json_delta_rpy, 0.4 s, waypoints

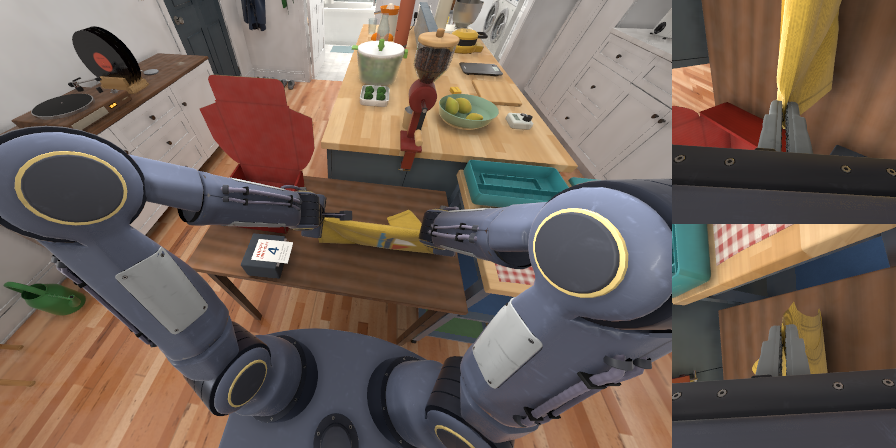R 457 -264 152, 50 -47 -73, -82 0 -57, 4. L 462 122 153, 57 0 -82, -82 1 -57, 4. Base. Camera 46 11 688, 60 9 -79, 15 -99 0

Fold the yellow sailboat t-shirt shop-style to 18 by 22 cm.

{"right": {"position": {"x": -20.1, "y": 0.3, "z": -20.1}, "rotation": {"roll": 0.1, "pitch": -0.2, "yaw": -0.1}, "grip": 0.05}, "left": {"position": {"x": -21.9, "y": 0.7, "z": -23.5}, "rotation": {"roll": 0.0, "pitch": 0.1, "yaw": 0.0}, "grip": 0.05}, "base": {"forward": 0.1, "left": -0.2, "turn_left": 0.0}}
